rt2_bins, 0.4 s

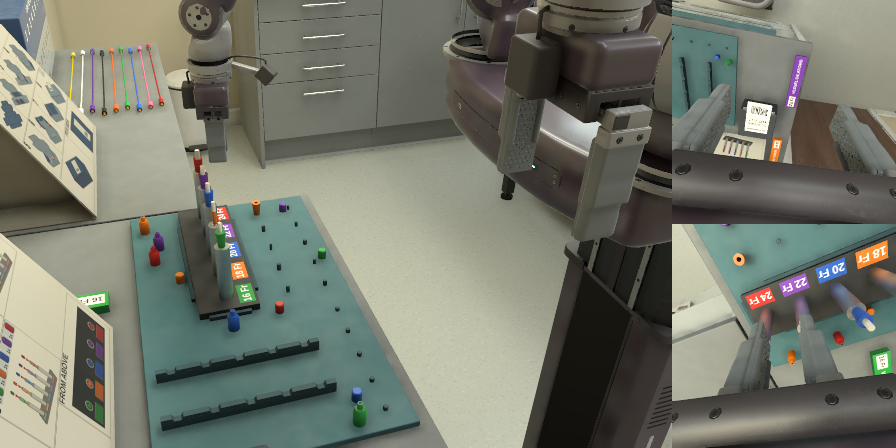R 445 -345 171, 0 0 -100, 18 98 0, 30. L 269 276 406, 0 1 -100, 0 100 1, 94. Base. Camera 556 636 644, -26 -80 -54, -95 30 1

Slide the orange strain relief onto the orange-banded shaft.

0 85 101 91 128 129 130 173 128 127 128 128 128 128 0 128 128 128
